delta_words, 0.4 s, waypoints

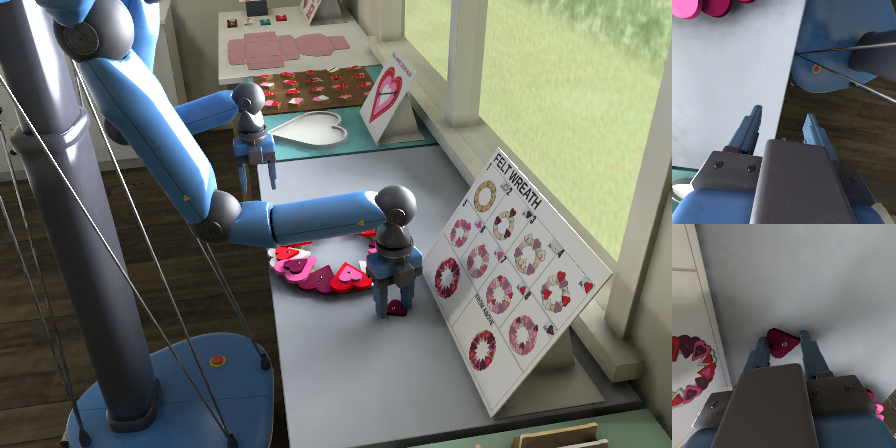R 79 780 942, 0 100 0, -91 0 -42, 45. L -222 729 1363, 0 100 0, -98 0 -18, 61. Base. Camera 795, -2 53 85, 100 4 0

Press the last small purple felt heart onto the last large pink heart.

R left 5 up 34 away 13 ccw 3 close 1 L tipaway 0 B500500500
